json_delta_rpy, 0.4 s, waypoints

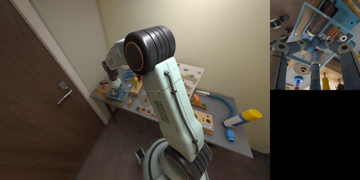R 502 106 117, 0 0 -100, 73 -69 0, 16, tips 0 -19 146, 12 8 145, -12 8 145. Base. Camera 40 176 690, 56 -28 -78, -45 -89 0

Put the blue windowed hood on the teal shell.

{"arm": {"position": {"x": 43.8, "y": 9.4, "z": -29.1}, "rotation": {"roll": 0.1, "pitch": 0.0, "yaw": -4.5}, "grip": 0.01, "thumb": {"thumb_x": 0.0, "thumb_y": 3.6, "thumb_z": -1.3}, "index": {"index_x": -2.2, "index_y": -2.2, "index_z": -1.2}, "middle": {"middle_x": 2.2, "middle_y": -2.3, "middle_z": -1.2}}, "base": {"forward": 0.1, "left": 0.2, "turn_left": 0.0}}
